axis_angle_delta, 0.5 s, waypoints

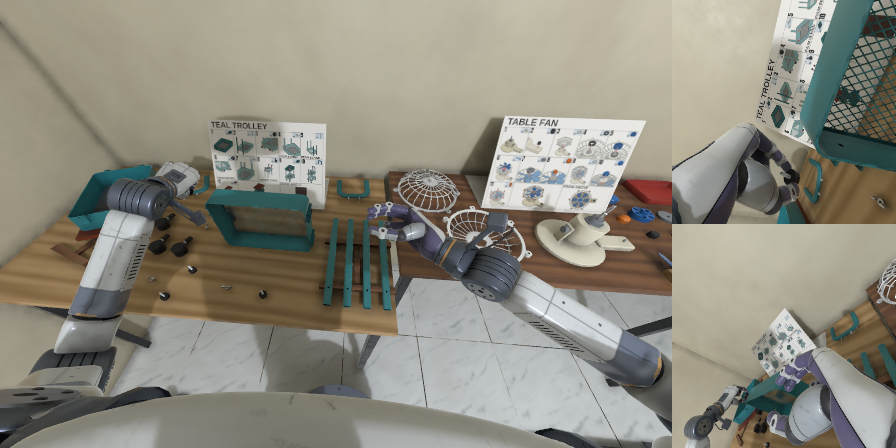R 439 -47 272, -1 100 0, 99 1 -14, 34, tips 15 22 124, 24 71 125, 6 71 125, -10 40 66, -22 39 59. L 592 472 193, 41 50 -76, -91 28 -30, 9, tips 15 -28 125, 16 -58 126, 6 -45 63, -11 -43 56, -22 -42 51. Base. Head 5 49. Camera 127 6 619, 65 5 -76, 8 -100 0

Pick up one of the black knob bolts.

right position: 0.0 0.0 0.0; gripper: 3.4; thumb: 0.0 0.0 0.0; index: 0.0 0.0 0.0; middle: 0.0 0.0 0.0; ring: 0.0 0.0 0.0; little: 0.1 0.0 0.0
left position: -2.3 -7.0 4.1; rotation: 0.79 -0.52 -0.33 32.0; gripper: 0.0; thumb: 0.3 -1.1 -0.3; index: 0.1 1.0 -0.4; middle: 0.0 0.0 0.0; ring: 0.0 0.0 0.0; little: 0.1 0.1 0.1
head: 0.1 0.0
